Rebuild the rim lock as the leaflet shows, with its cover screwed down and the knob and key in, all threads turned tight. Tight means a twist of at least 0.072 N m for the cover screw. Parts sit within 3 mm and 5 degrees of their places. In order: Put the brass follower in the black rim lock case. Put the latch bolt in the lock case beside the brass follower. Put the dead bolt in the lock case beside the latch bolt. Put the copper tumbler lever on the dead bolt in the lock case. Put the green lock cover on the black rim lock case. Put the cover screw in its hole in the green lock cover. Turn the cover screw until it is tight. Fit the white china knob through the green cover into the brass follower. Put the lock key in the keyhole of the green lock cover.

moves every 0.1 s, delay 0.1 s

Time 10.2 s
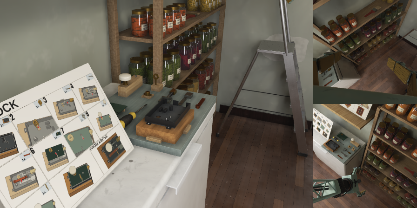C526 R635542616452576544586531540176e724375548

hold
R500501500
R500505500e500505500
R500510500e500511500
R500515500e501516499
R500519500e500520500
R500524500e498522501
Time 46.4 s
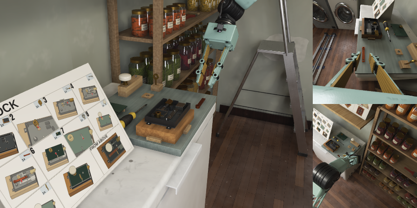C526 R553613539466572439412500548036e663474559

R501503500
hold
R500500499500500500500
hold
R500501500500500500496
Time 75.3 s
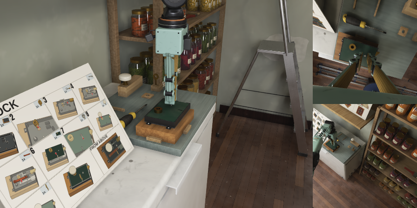C526 R515609492500600500525500597019e632510503

hold
R501501500500500500495
R501503500
R501504500
R501505500
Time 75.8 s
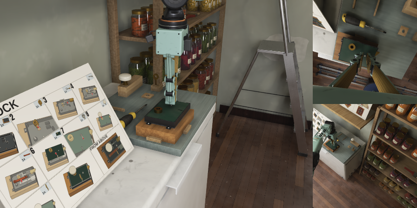C526 R515611492500600500525500597014e632510503

R500504500
R499504500
R500505500
R500505500
R500504500
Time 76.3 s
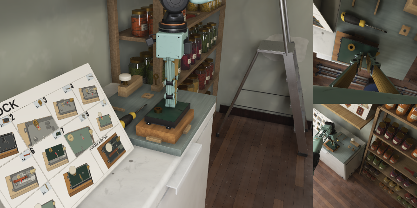C526 R516613492500600500526500597014e632510503

hold
R500500500
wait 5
R500500500500500500493
hold
hold
hold
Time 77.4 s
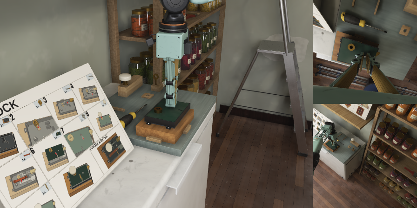C526 R516613493500600500526500597008e632510503

R500501500500500500497
hold
hold
hold
R500500500500517500500
R500500500500533500500
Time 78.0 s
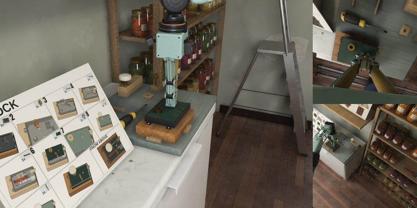C526 R516613493500600500525500597007e632510503

R500500500500540500500
R500500500500541500500
R500500500500541500500
R500500500500540500500
R500500500500540500500
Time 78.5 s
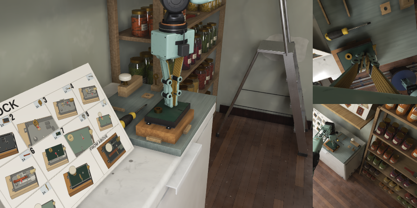C526 R516613493500600500582500558007e632510503

R500500500500540500500
R500500500500540500500
R500500500500540500500
R500500500500541500500
R500500500500541500500
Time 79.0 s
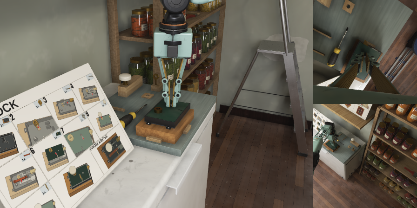C526 R516613493500600500599500486007e632509503

R499500500500540500500
R499500500500540500500
R499500500500540500500
R499500500500540500500
R499500500500540500500
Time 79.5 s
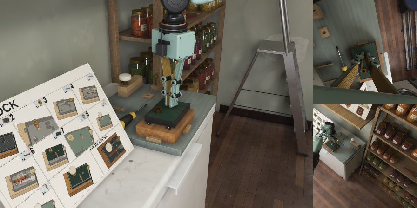C526 R516613493500600500562500422007e632510503

R499500500500541500500
R499500500500541501500
R499500500500540501500
R499500500500540500500
R499500500500540500500
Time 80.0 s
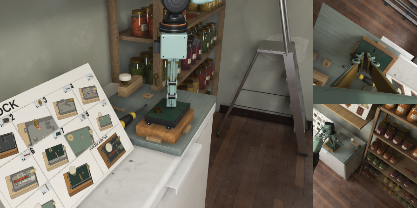C526 R516613492500600500491500400007e632509502

R499500501500540500500
R499500501500540500500
R499500501500540500500
R500500500500541501500
R500500500500541501500
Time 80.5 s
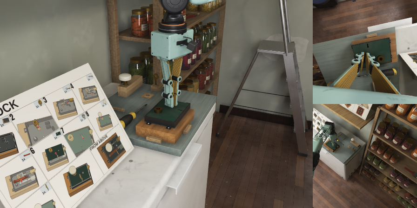C526 R516613492501600500426501433007e631511502

R500500500500540500500
R499500501500540500500
R500500501500540500500
R500500501500540500500
R500500500500540500500
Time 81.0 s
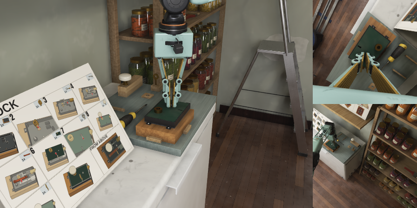C526 R516613492500600500400500503007e632510503

R500500500500540500500
R500500500500540500500
R500500501500541500500
R500500501500541500500
R500500501500540500500
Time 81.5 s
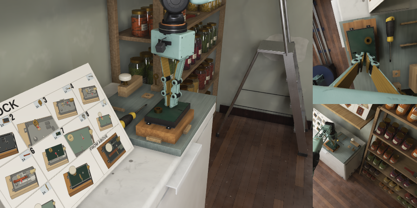C526 R516613492500600500430500571007e632510503

R500500500500535500507
R500500500500520500500
hold
R500500500500501500500
R500501500500495500500
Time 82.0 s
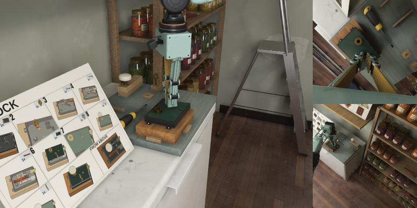C526 R516613493500600500470500596015e632510503

R500501500500480500500
R500501500500466500500
R500501500500460500500
R500501500500458500500
R500501499500459500500
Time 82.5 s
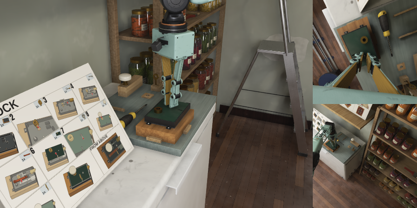C526 R516613493500600500434500575015e632510503

R500501500500459500500
R500501500500459500500
R499501501500460500500
R499501500500460500500
R500501500500460500500
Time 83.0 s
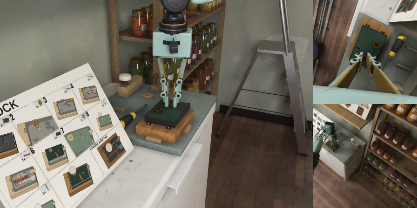C526 R516613493500600500400500508015e632510503

R500501500500460500500
R500501500500459500500
R500501500500459500500
R500501500500460500500
R500501500500460500500
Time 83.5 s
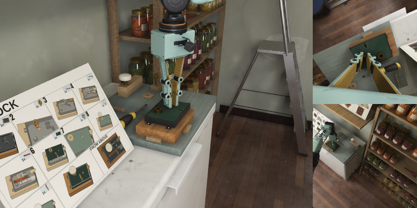C526 R516613492500600500422500437015e632510503

R500501500500459500500
R500501500500459500500
R499501500500460500500
R500501500500460500500
R500501500500459500500
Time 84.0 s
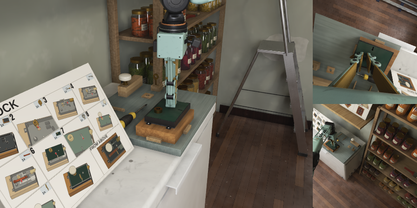C526 R516613493500600500486500401015e632510503

R500501500500459500500
R499501500500460500500
R500501500500460500500
R500501500500459500500
R500501500500459500500
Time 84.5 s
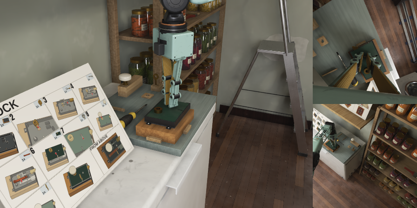C526 R516613493500600500558500419015e632510503

R499501500500460500500
R500501499500460500500
R500501499500460500500
R500501499500459500500
R500501500500459500500
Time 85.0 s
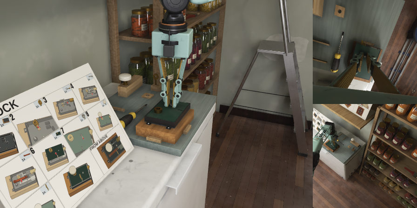C526 R516613493500600500598500482015e632510503

R500501500500460500500
R500501500500460500500
R500501500500459500500
R500501500500467500492
R500501500500483500500
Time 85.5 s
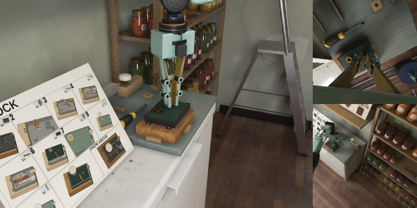C526 R516613493500600500584500555015e632510503

hold
R500500500
hold
R500500500500500500497
hold
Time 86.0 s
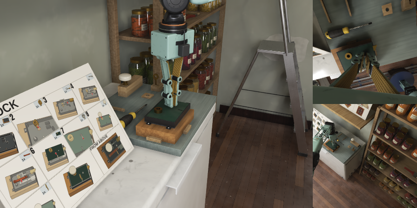C526 R516613493500600500575500567008e632510503

hold
R500500500500517500500
R500500500500534500500
R500500500500541500500
R500500500500541500500
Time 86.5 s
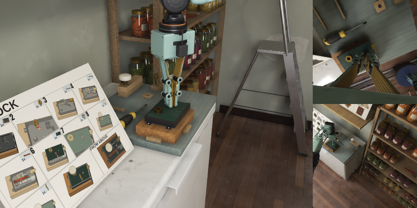C526 R516613493500600500588500547007e632510503

R500500500500541500500
R500500500500541500500
R500500500500541500500
R500500500500540500500
R499500500500540500500
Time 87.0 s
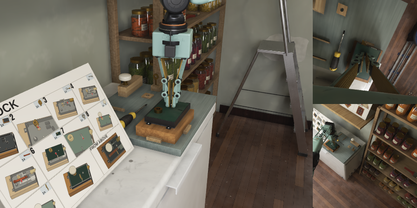C526 R516613493500600500596500472007e632510503

R499500500500541500500
R499500500500541500500
R499500500500541500500
R499500500500541500500
R499500500500541500500
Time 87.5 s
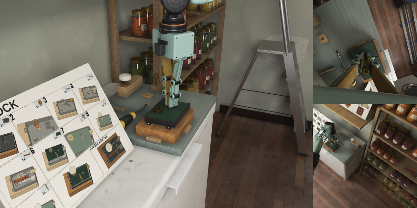C526 R516613493500600500551500414007e632510503

R499500500500541500500
R499500500500540500500
R499500500500540500500
R499500500500541500500
R499500500500541500500
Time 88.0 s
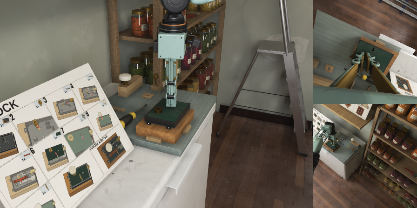C526 R516613492500600500477500403007e632510503

R499500500500540500500
R499500501500540500500
R499500501500541500500
R499500501500541500500
R499500500500541500500
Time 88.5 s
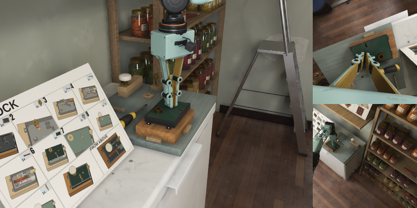C526 R516613492500600500416500445007e632510503

R500500500501541500500
R500500501501540500500
R500500501500540500500
R500500501500541500500
R500500501500541500500
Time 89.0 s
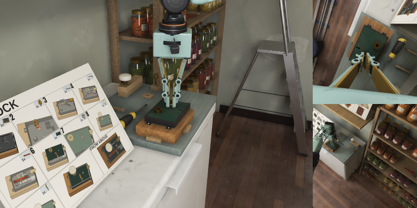C526 R516613492500600500402500518007e632510503

R500500501500541500500
R500500501500541500500
R500500500500540500500
R500500500500540500500
R500500500500536500507
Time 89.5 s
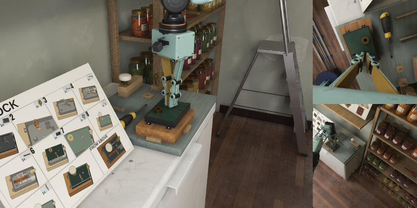C526 R516613492500600500441500581007e632510503

R500500501500521500500
hold
hold
R500500500500494500500
R500500500500479500500
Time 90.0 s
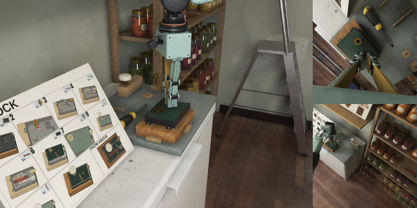C526 R516613493500600500471500596015e632510503

R500500500500466500500
R500500499500460500500
R500500499500459500500
R500500500500459500500
R500500501500460500500
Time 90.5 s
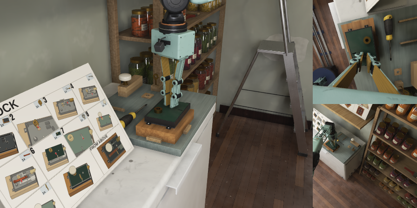C526 R516613492500600500423500564015e632510503

R500500500500460500500
R500500500500460500500
R500500500500459500500
R500500500500459500500
R500500500500460500500
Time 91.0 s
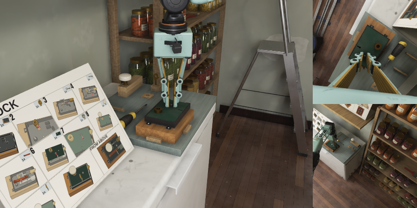C526 R516613493500600500400500494015e632510503

R500500500500460500500
R500500500500460500500
R500500500500460500500
R500500500500460500500
R500500500500459500500
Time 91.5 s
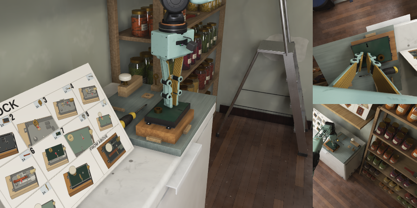C526 R516613493500600500432500427015e632510503

R500500500500459500500
R500500500500460500500
R500500500500460500500
R500500500500459500500
R500500500500459500500
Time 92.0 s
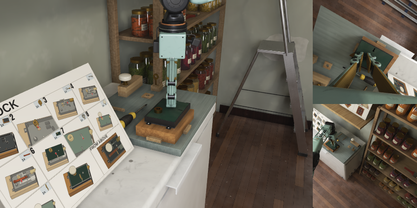C526 R516613493500600500501500400015e632510503

R500500500500460501500
R500500500500460501500
R500500500500460500500
R499500500500460500500
R500500500500459500500
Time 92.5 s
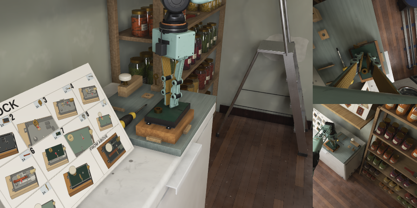C526 R516613493500600500570500428015e632509503

R500500500500459500500
R500500500500460500500
R500500500500460500500
R500500500500459500500
R500501500500460500500
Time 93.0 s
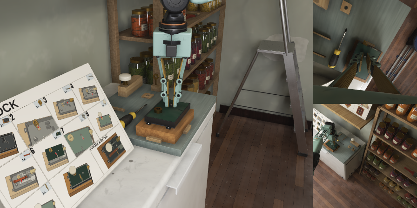C526 R516613493500600500600500496015e632510503

R500501500500460500500
R500501500500460500500
R500501500500467500500
R500501500500483500500
hold
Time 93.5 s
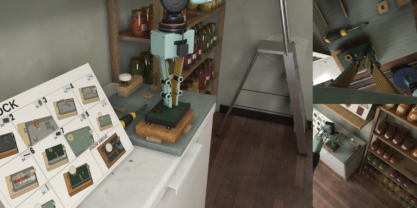C526 R516613493500600500578500563015e632510503

hold
R500500499500500500493
hold
R500501500500500500492
hold
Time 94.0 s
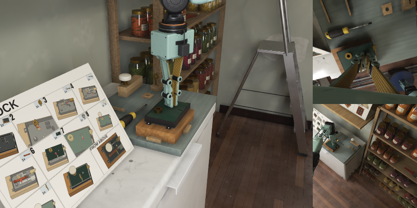C526 R516613492500600500575500566008e632510503

hold
R500500500500501500497
hold
hold
R500500500500516500500
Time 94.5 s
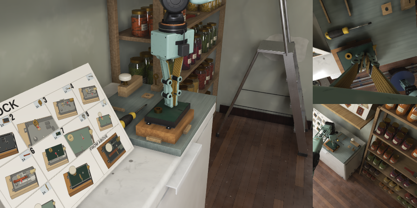C526 R516613493500600500575500566008e632510503

R500500500500533500500
R500501500500541500500
R500501500500541500500
R500501500500541500500
R500501500500540500500
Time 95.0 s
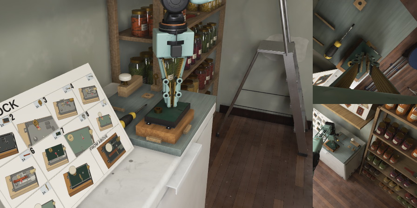C526 R516613493500600500600500510008e632510503

R500501500500540500500
R500501500500540500500
R500501500500541500500
R500501500500541500500
R500501500500540500500
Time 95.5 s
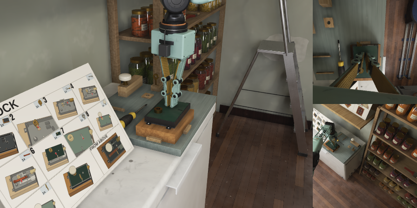C526 R516613493500600500578500438008e632509503

R499501500500540500500
R499501500500540500500
R499501500500540500500
R500501500500541500500
R500501500500541500500
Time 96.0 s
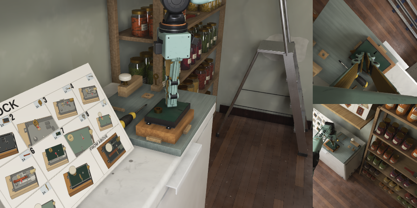C526 R516613492500600500515500401008e632509503

R500501500500540500500
R500501500500540500500
R500501501500540500500
R500501501500540500500
R500501500500541500500
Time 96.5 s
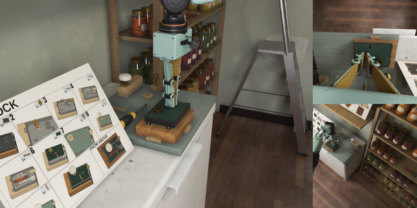C526 R516613492500600500443500418008e632510502

R500501500500541500500
R500501500500540500500
R500501501500540500500
R500501501500541500500
R500501500500541500500
